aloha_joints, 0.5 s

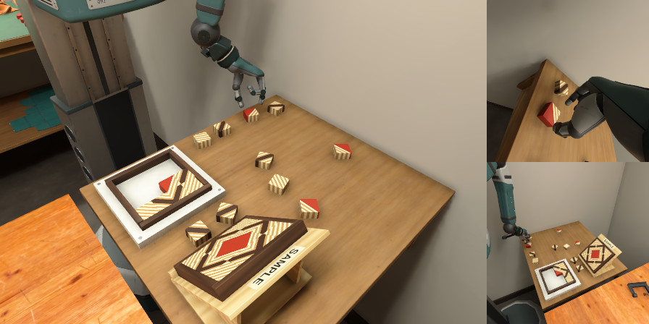R joints -41 64 131 -54 -25, 352 253 59, 24 -14 -96, 49 87 -1, 28, tips 15 18 124, 15 76 126, 6 44 74. Torso joints 899. Base. Camera 913 -381 575, -51 54 -67, 73 68 0
[-0.714, 1.121, 2.282, -0.951, -0.442, 0.29, 0.015, 0.018, 0.124, 0.015, 0.076, 0.126, 0.006, 0.044, 0.074, 0.899, 0.000, 0.000, 0.000]

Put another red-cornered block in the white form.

[-0.720, 1.137, 2.271, -0.958, -0.434, 0.29, 0.015, 0.017, 0.124, 0.015, 0.076, 0.126, 0.006, 0.044, 0.075, 0.899, 0.000, 0.000, 0.000]
